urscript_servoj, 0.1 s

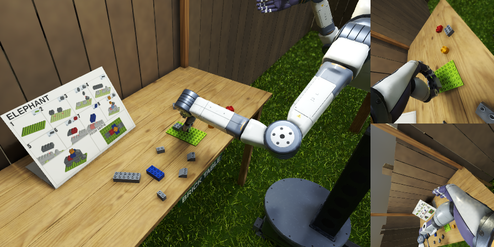R joints 33 33 -10 133 -120 66 -62, 498 -83 482, 17 98 7, 90 -12 -41, 96, tips 15 -12 123, 21 106 124, 4 106 125, -13 107 122, -28 104 102. L joints 4 51 2 85 84 -70 -85, 499 452 77, 27 10 -96, -36 93 0, 25, tips 15 -27 124, 24 -67 125, 6 -68 125, -10 -42 56, -22 -42 51. Torso joints 754. Base. Camera -49 1059 735, 53 -58 -62, -73 -68 0
servoj([0.5676, 0.5737, -0.1732, 2.3263, -2.0984, 1.1511, -1.0897]) # right
rq_move(0) # right
set_thumb([0.015, -0.012, 0.123]) # right
set_index([0.021, 0.106, 0.124]) # right
set_middle([0.004, 0.106, 0.125]) # right
set_ring([-0.013, 0.107, 0.122]) # right
set_little([-0.028, 0.104, 0.102]) # right
servoj([0.0722, 0.8954, 0.0410, 1.4878, 1.4732, -1.2205, -1.4848]) # left
rq_move(187) # left
set_thumb([0.015, -0.027, 0.124]) # left
set_index([0.024, -0.067, 0.125]) # left
set_middle([0.006, -0.068, 0.125]) # left
set_ring([-0.010, -0.042, 0.056]) # left
set_little([-0.022, -0.042, 0.051]) # left
set_torso([0.754])
set_base([0.000, 0.000, 0.0000])

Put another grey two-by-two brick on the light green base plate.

servoj([0.1681, 0.8641, -0.0469, 1.4263, 1.4921, -1.2906, -1.6152]) # left
rq_move(226) # left
set_thumb([0.018, -0.059, 0.111]) # left
set_index([0.022, -0.050, 0.119]) # left
set_middle([0.005, -0.051, 0.118]) # left
set_ring([-0.010, -0.043, 0.056]) # left
